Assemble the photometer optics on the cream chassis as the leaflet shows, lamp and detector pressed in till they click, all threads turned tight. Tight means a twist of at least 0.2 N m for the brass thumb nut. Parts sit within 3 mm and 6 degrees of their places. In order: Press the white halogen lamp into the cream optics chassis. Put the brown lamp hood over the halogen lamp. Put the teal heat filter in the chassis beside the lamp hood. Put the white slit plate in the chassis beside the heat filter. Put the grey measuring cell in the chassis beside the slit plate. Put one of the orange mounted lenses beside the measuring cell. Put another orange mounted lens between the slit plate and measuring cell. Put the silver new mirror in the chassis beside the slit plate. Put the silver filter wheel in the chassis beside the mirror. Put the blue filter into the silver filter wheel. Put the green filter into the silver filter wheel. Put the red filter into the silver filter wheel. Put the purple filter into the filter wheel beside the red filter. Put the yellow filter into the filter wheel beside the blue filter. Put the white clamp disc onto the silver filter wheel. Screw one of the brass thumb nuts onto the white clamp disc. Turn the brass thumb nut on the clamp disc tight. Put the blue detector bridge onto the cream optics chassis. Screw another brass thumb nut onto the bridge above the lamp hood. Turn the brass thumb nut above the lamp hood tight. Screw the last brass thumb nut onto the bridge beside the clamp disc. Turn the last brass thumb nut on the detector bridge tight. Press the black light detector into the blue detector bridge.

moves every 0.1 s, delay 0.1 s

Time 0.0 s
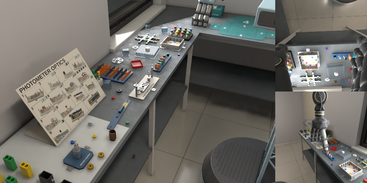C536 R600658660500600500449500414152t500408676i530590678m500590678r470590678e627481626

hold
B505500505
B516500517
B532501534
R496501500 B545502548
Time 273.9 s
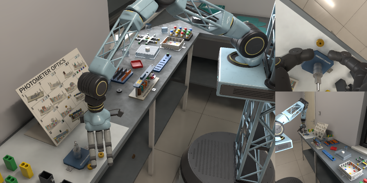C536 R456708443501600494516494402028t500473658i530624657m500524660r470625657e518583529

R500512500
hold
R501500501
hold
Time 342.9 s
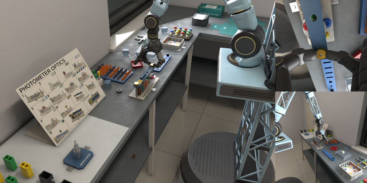C536 R515703595500600500421500561017t500479657i530603674m500519660r470595676e572534577

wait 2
Rt500510494i500503498m500481490
Rt500501500i500501500m500498500
Rt500499500m500500501
Rm500501500
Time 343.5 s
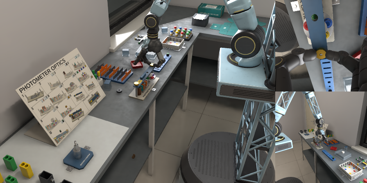C536 R515703595500600499420500560018t500478657i530602674m500519660r470595676e572534578

Rt500499499i500501500
Rt500499500m500500499
Rt500496500i500502499m500504499r500504498
Rt500495500
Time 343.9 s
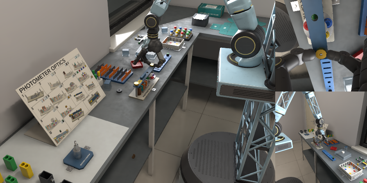C536 R515703595500600500420500560022t500476657i530604673m500521660r470595676e572534578

Rm500504500
Rt500498500i500509494m500501500r500512493
R501498501t500500501i500508495r500516490
R501493502500499500500i500513490r500518488
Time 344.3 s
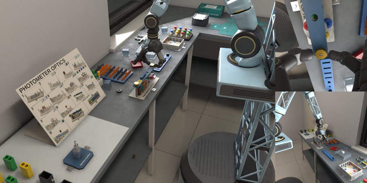C536 R515703595500600500420500560030t500472657i530607671m500525660r470601674e572534578

R503489506500497500500i500508494r500515489
R505488512500495500500i500509493
R509489519500491500500t500504500i500508493m500497500r500508494
R511490525500485501500t500502499i500505495m500497499r500504497
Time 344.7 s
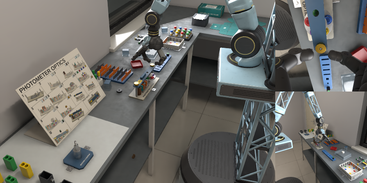C536 R516699598500600500417500556029t500472658i530619662m500525660r470620660e576533578

R513492529500481501500t500508496i500501499m500488495r500497503
R515495532500479501500t500501500i500503497m500499501r500500499
R515497533500478500500t500504499i500503497m500493498r500499501
R515498533501478501500t500499502i500505496m500504503r500503497
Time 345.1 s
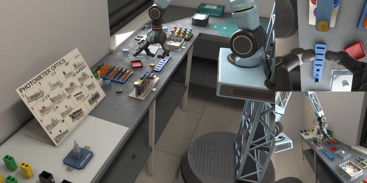C536 R521696608499600500407499537018t500477656i530620661m500518657r470622659e583531584

R515499532501478501500t500499501i500503497
R515499532500478501500i500505496r500501499
R514500533500478501500i500505496
R514500533500478501500
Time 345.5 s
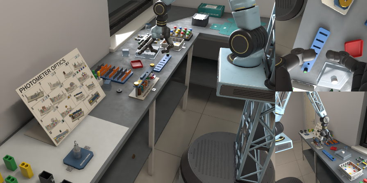C536 R528695623497600499400497501021t500477658i530620661m500521660r470624657e590532592

R515500532500478501500i500503497
R515500533500478501500i500501499
R515501533500478501500
R515500533500479501500
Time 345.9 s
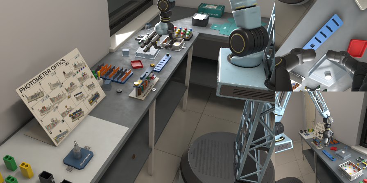C536 R534695637496600498405496469022t500476658i530625657m500521660r470625657e597534602

R514500532500479501500
R515503532500478501500
R513508531500478501500e518514528
R513514528500479500500
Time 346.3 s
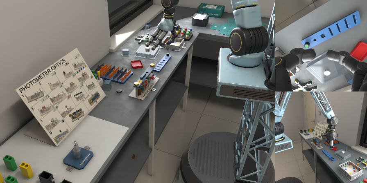C536 R540696651495600496420494440022t500476658i530625657m500521660r470625657e605538612

R510518522500482500500
R506521515500487500500
R503521508500492500500
R502517503
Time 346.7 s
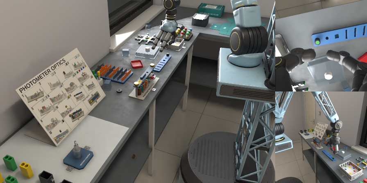C536 R545703660496600494438493422022t500476658i530625657m500521660r470625657e609545623

R501511501500499501500
hold
R500501500501500500500
hold
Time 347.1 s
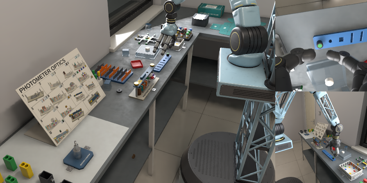C536 R545708661496600494441492419022t500476658i530625657m500521660r470625657e609548627

hold
R500508500
R500515500
R500519499
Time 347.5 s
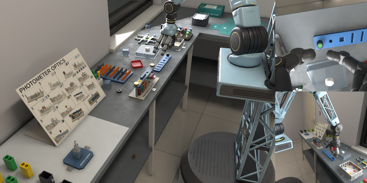C536 R545709661496600495441493419022t500476658i530625657m500521660r470625657e607548627

R500518499
R500514500
R500510500
R500505500
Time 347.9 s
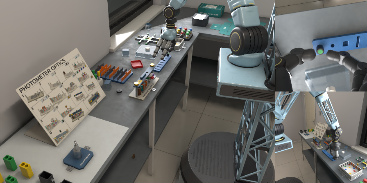C536 R545717661496600494441493420022t500476658i530625657m500521660r470625657e604552631

hold
R500500500
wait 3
Rt500504500m500496500
Rt500505500m500495500
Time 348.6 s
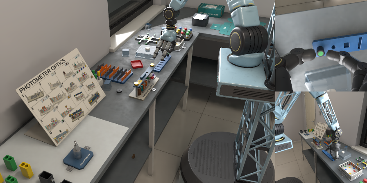C536 R545718661496600495441493419022t500476658i530625657m500521660r470625657e604553632

Rt500505500m500495500
Rt500504500m500495500
Rt500503500m500495500
Rt500498500m500499500
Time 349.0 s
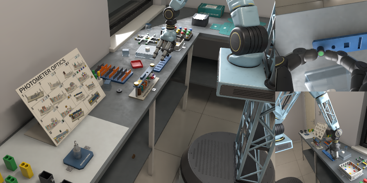C536 R545718661496600495441493419011t500481658i530625657m500516661r470625657e604553631

Rt500504497i500497503m500491495r500497503
Rt500508494i500493506m500484490r500493506
R500498500t500508495i500493506m500487492r500493506
R500493500t500510495i500493506m500485491r500492506
R500488500i500493505m500484491r500492506
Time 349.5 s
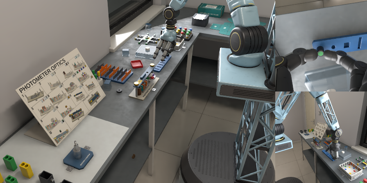C536 R545718661496600495441493419011t500481658i530621661m500515660r470620661e604553631

R500485500m500483490r500492506
R500480499t500511494i500496503m500482490r500492505
R500472500i500494504
R499467498t500512493i500494504m500481489r500495503
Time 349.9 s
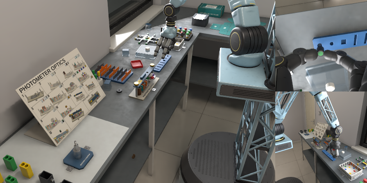C536 R545711661496600495441493419011t500481658i530613667m500515660r470610668e606549628

R497466493i500496503m500480488r500494503
R494470486499501499500t500513493i500496502r500494503
R489473476499503499500t500513492m500479487r500495503
R484479466500506499500t500514492i500499501m500478487r500496502
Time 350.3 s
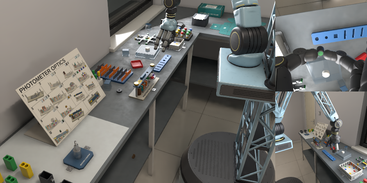C536 R544698658496600495441494420011t500481658i530607671m500515661r470603672e610542619

R479484455501510499500i500496502m500478486r500496502
R476489447501513499500
R474494443501514499500t500515491i500499500m500476485r500497501
R474498443501514499500i500497501r500497501
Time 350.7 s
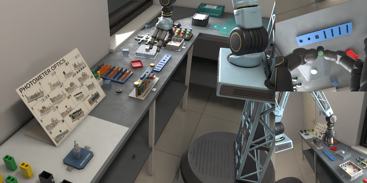C536 R536690640497600496430495428011t500481658i530602673m500515661r470598675e604534606

R475500445501514499500i500496502
R476500446501514499500
R476500447500514499500i500495502r500499501e482497481
R475500446500514499500e482499484
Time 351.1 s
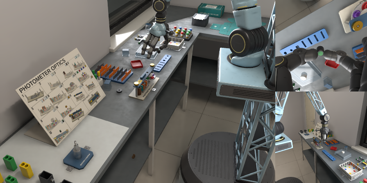C536 R526690620498600499418498442011t500481658i530599674m500515661r470595676e594531593

R475500447500513499500e480500482
R476500447500513498500e479500479
R478501452500512499500e479502482
R481504459500510499500e480503486
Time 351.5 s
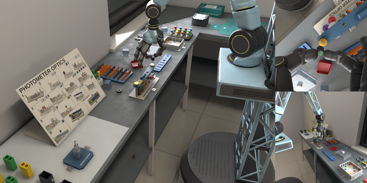C536 R515690594501600500407501462011t500481658i530595676m500515661r470595676e586531584

R486508468500507499500e481505491
R490511477500505500500
R494513486
R497513493
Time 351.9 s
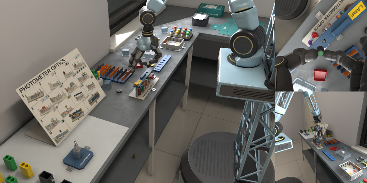C536 R508693580502600501404502473011t500481658i530595676m500515661r470595676e578532580

R499509497
hold
hold
R500500501
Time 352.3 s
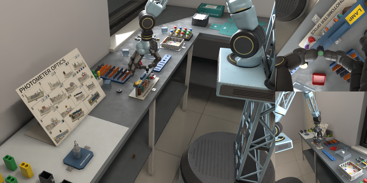C536 R507697578502600501404502474011t500481658i530595676m500515661r470595676e574534580

hold
hold
hold
R500501499499500501500
R500502499499501503500
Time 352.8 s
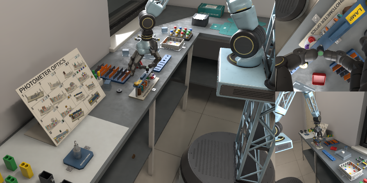C536 R507697578501600500404501474011t500481658i530595676m500515661r470595676e574534580

R500502500498501504500
R500502500499500503500
R500503500499500502500
R500504500
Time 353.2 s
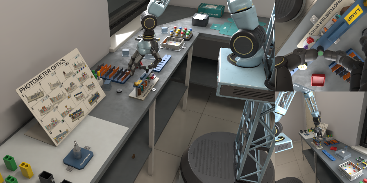C536 R507698578497600499403497474011t500481658i530595676m500515661r470595676e575534581

R500504500
R500504500
R500504500
R500504500
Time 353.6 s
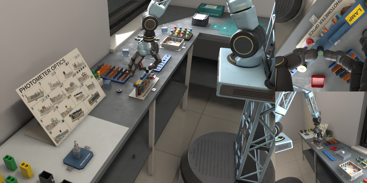C536 R507700578496600498403496475011t500481658i530595676m500515661r470595676e574534582

R500506500
R500507500
R500509500
R500510500
